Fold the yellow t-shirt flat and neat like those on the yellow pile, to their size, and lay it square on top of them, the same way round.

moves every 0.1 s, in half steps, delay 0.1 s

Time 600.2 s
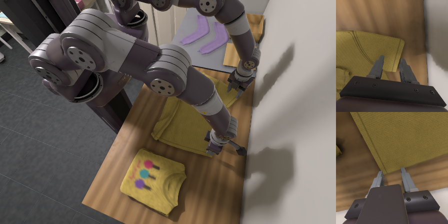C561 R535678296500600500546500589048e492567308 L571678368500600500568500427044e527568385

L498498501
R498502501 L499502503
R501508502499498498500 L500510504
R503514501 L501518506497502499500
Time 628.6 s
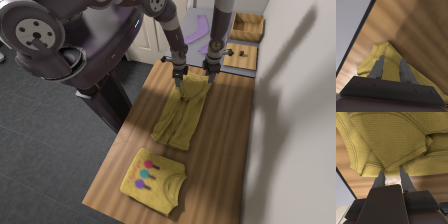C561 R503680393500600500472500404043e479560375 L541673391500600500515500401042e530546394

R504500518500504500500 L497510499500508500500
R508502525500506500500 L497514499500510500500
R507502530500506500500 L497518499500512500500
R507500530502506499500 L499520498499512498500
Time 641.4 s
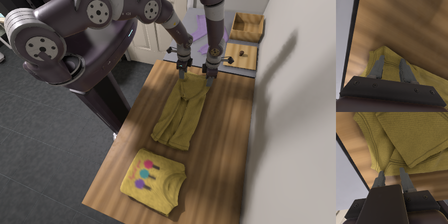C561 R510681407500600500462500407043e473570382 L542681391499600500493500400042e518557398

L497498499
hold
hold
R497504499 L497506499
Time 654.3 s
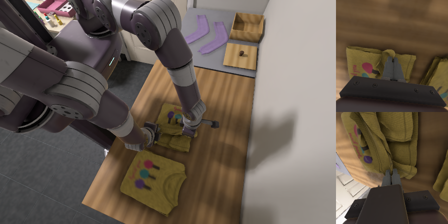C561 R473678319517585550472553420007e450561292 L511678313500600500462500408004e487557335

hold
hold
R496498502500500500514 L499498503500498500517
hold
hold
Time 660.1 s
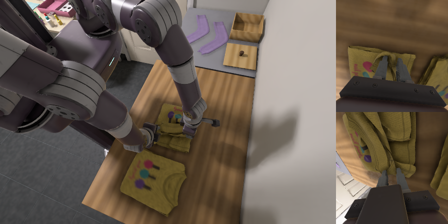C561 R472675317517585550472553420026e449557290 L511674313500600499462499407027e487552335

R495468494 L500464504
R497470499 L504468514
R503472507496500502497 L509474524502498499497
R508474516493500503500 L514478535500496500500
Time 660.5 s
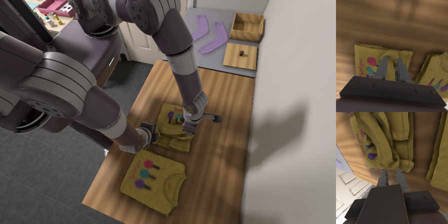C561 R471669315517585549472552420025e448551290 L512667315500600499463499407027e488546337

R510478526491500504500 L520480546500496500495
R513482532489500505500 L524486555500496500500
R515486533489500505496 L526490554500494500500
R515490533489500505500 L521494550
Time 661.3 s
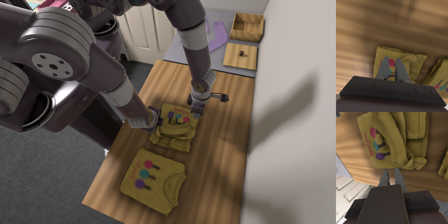C561 R476663325513591539469541414019e451544302 L519663331500600499468499405018e494541347

hold
hold
hold
R499500503495498504500 L502498513500496500500
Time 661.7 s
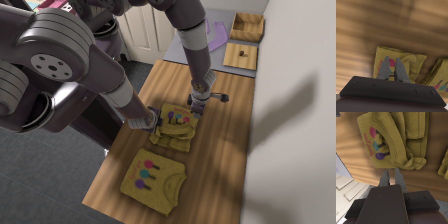C561 R476663325513591539469541414019e451544302 L519663331500600499468499405018e494541347

R500500504492498511497 L507498523500492500497
R501500506489498514500 L512498534500490500500
R502500508485498516500 L514498540502488499500
R502500510484500517500 L514498544502486499500
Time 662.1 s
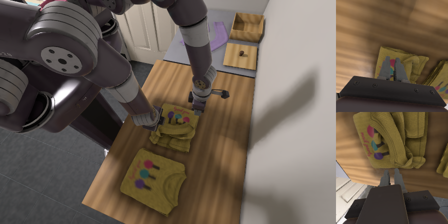C561 R476664325507594534468535412016e455543305 L521663335500600499472499404015e495541350

R503502512484500517497 L514498544500484500496
R504502514481500516500 L515498546500484500500
R506500517480500514500 L515498546502484499500
R509500520480502514500 L514498544502486499500
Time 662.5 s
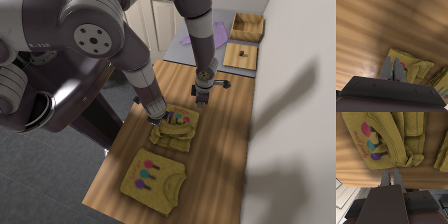C561 R477664328495597522465518408013e465540313 L524663344500600499483499401011e499540356

R513502523479502512496 L513498541500486500500
R516510528474504510500 L510498535500488500500
R519516531472506507500 L508496527502490499503
R516524525475508503500 L503496516
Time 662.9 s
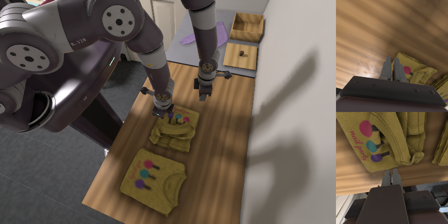C561 R480666333485599505463499407008e470542325 L527663353500600499494499400011e501540363

R510530517481508498500
R503540507492506493500 L497498499500500500495
R499546498499506489500 L498498496
R497548493505506487500
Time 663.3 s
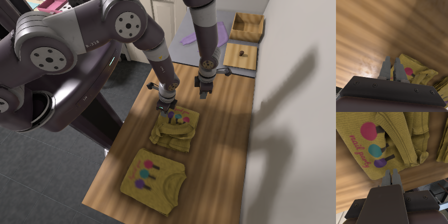C561 R483673337485599492458487410008e470550333 L528663356500600500496500400010e501540364

R497544493507504488500
R497526495505502491500
R499506498502500495497
hold
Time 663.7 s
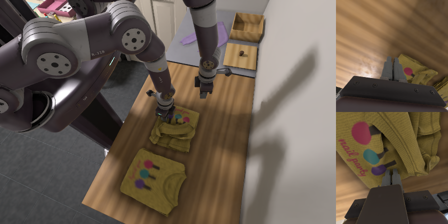C561 R482682336492600496454493411008e471557332 L528663355500600500496500400007e502540364

R497498499500500500508
hold
hold
hold
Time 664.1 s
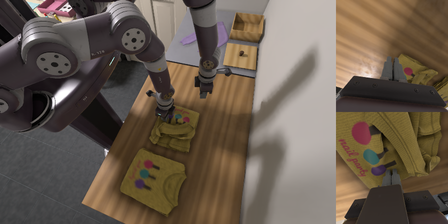C561 R482682336493600496455493411006e470557332 L528663355500600500496500400007e502540364

hold
hold
R496500497 L496498497
hold
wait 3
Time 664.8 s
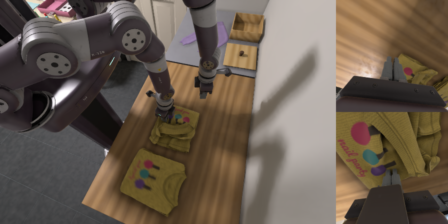C561 R482682336493600496455493411006e471557332 L528663355500600500496500400007e501540364

R497500499
R497504499
R497508499
hold
hold
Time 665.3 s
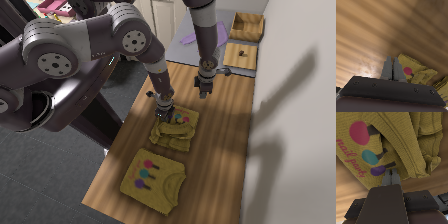C561 R482683336493600496455493411006e471558332 L528663355500600500496500400007e501540364

hold
R496498497500500500510
R495498494
R493500490500500500510
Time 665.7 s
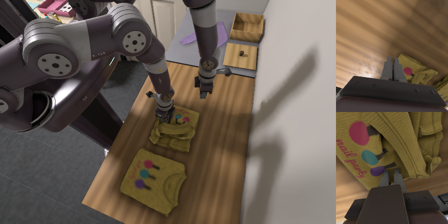C561 R482683335493600496455493411016e471558332 L528663355500600500496500400007e501540364

R492500488
R492500488500500500510
R492500488
R492498488500500500510
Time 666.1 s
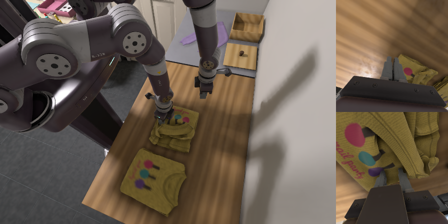C561 R481683333493600496455493411036e471558330 L528663355500600500496500400007e501540364

R492498488
R492500488500500500509
R492500488
R493500490499500498510
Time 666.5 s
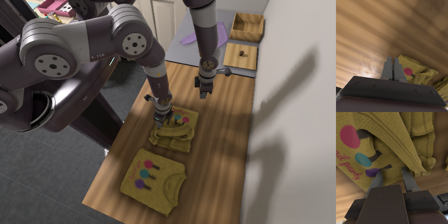C561 R480683331492600496455493411054e472558329 L528663355500600500496500400007e501540364

R493500490
R492498488500500500510
R492500488
R493500490500500500510
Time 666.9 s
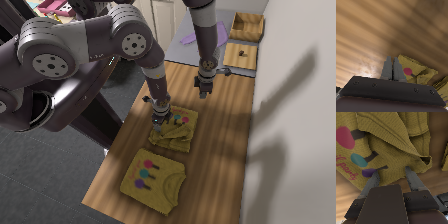C561 R479683329493600496455494411074e472557328 L528663355500600500496500400007e501540364

R492500488
R492500488500500500510
R490500489
R494500492
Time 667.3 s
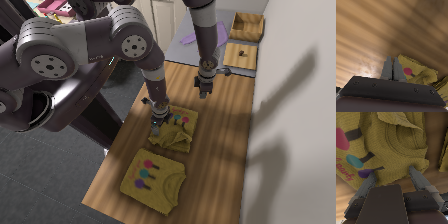C561 R478683327493600497455494411094e472557326 L528663355500600500496500400007e501540364

R496500495
hold
hold
hold
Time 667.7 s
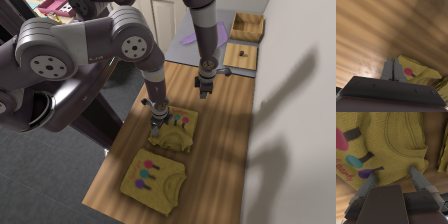C561 R477683326493600497455494411094e472557326 L528663355500600500496500400007e501540364

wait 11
R497484499500500500497 L503496507500498500500
R498466501500500500490 L508496516500494500500
R500458504 L509494524500492500500
R504458509498500501489 L511494528500490500500
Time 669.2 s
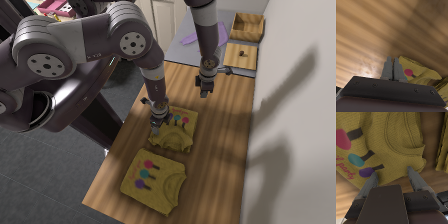C561 R477678326493600497455494411084e472551326 L529662357500600500499500400007e502540366

R513464514500496500500 L515494531502488499500
R526470517502492499485 L515494533502488499500
R542474522502488499500 L515492533500488500500
R556478529502484499484 L515492533500488500500
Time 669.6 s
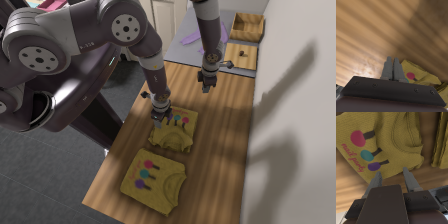C561 R480672329494600497457494410058e471547327 L532662363500600500506500400007e503540370

R558484530502486499500 L515494531499488498500
R560488529504490498486 L512494530501488497500
R559494525 L509494524502490499500
R552500522501498497487 L507494519500492500500
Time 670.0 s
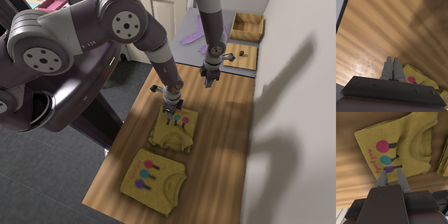C561 R493668336494600497466496406028e471547328 L536661370500600500515500401007e504540376

R549502519 L502496510500496500500
R543504517500500500493
R537506513
R529506510
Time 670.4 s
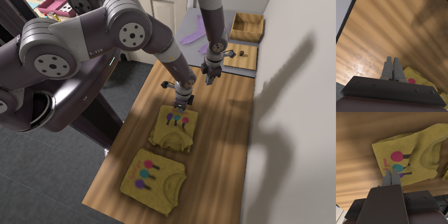C561 R504669340494600497467496406006e472553329 L537660373500600500519500402007e505539378

R518502505
R505500502
hold
hold
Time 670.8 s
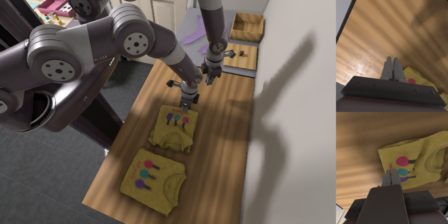C561 R509670342494600497467496406006e472557329 L537660373500600500518500402007e505539378

R496508495499496498500
R494520492499494498500
R494528492498490496500
R493530490498488496500
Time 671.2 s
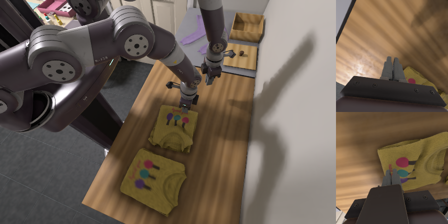C561 R508672341495600497469495405006e472559329 L537660373500600500518500402007e505540378

R490532489496490497500
R493532490496490497500
R494528492498490496500
R494522492499492498500
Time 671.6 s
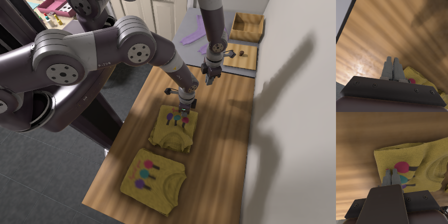C561 R507679339497600494477494403006e472564329 L537660373500600500518500402007e505539378

R493512494499496498500
hold
hold
hold
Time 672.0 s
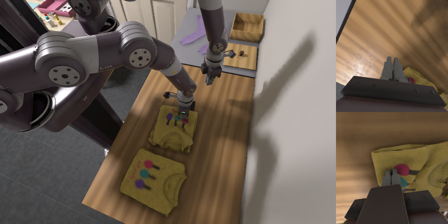C561 R507683338499600494480494402006e472567329 L537660373500600500518500402007e505540378

R497500499
R499504498
R497504499
R497502499
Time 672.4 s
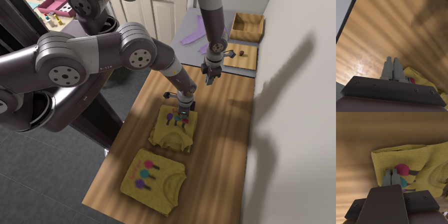C561 R507683338499600494480493402006e472567329 L537660373500600500518500402007e505540378

R497500499
hold
R496500497500500500510
R497500493
R496500491500500500516
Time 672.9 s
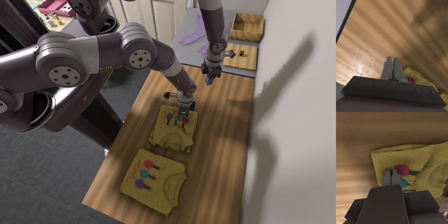C561 R507683338499600494480493402010e472567329 L537660373500600500518500402007e505540378

R495500489
R496500486500500500510
R495500485
R493500486500500500510
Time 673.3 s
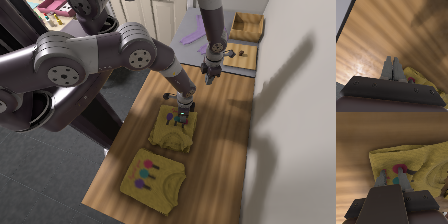C561 R507683336499600494480494402035e473567328 L537660373500600500518500402007e505540378

R494500487
R494500487500500500510
R494498487
R494500487498500501510
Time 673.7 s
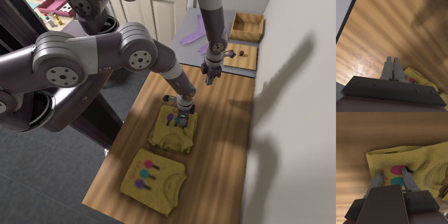C561 R506683334499600494480494402054e473566327 L537660373500600500518500402007e505540378

R496500486
R496500486500500500510
R493500486
R494500487500500500511
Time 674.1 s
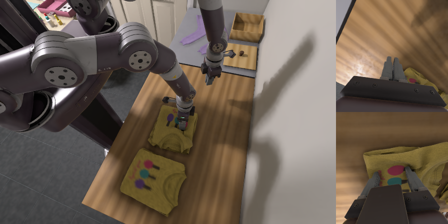C561 R506683332499600494481494402074e474565325 L537660373500600500518500402007e505540378

R494500487
R494500487500500500510
R494500487
R494500487
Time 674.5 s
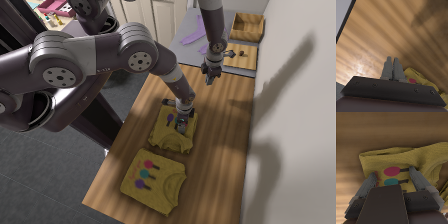C561 R505683329499600494481494402094e474564323 L537660373500600500518500402007e505540378

R496500491
hold
hold
R496500497498500501500
hold
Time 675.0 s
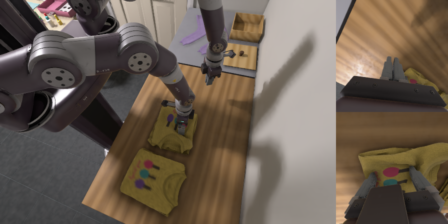C561 R505683328499600494481494402094e474564323 L537660373500600500518500402007e505540378

hold
R497486499500500500496
R497474499500500500490
R497468499
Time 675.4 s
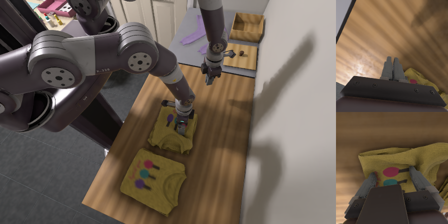C561 R505682328499600494481494402089e474563323 L537660373500600500518500402007e505540378

R499468498498500501490
R502474490498502501480
R505482478498504501464
R511488462499506503500 L499498498
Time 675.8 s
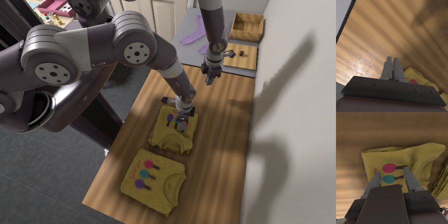C561 R505675326498600493480493402050e474557321 L537660373500600500518500402007e505540378

R515490453499506503484
R513494458500506500500
R509500472500504500492
R504512489
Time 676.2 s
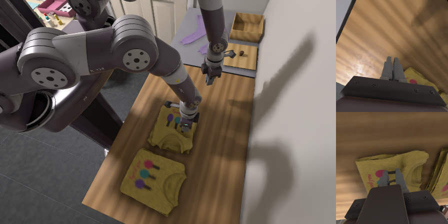C561 R509674318497600493476493403013e476557315 L537660373500600500518500402007e505540378

R502524504
R498528505
R498526501499500498500
R497522499
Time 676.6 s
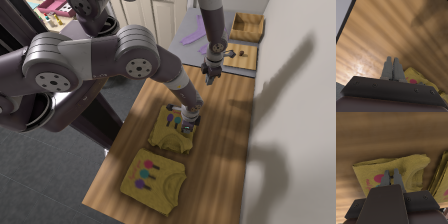C561 R509679318497600493475492403013e476563316 L537660373500600500519500402007e505540378

R496518500
R497510499
hold
hold
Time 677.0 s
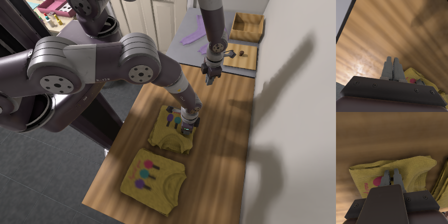C561 R509683318497600493475492403013e476565316 L537660373500600500518500402007e505540378

hold
hold
R497504499
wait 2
R496500497500500500509
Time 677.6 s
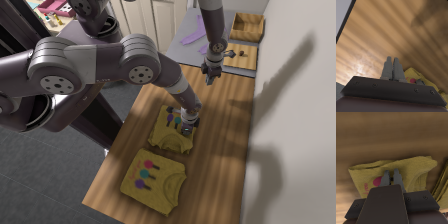C561 R509683318497600493475492403013e476566316 L537660373500600500518500402007e505540378

R497500493
R495500489500500500510
R494500487
R495500489500500500509
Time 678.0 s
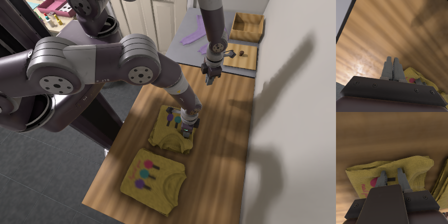C561 R509683317497600493475492403032e476565315 L537660373500600500518500402007e505540378

R494500487
R494500487500500500509
R494500487
R495498489498500501509
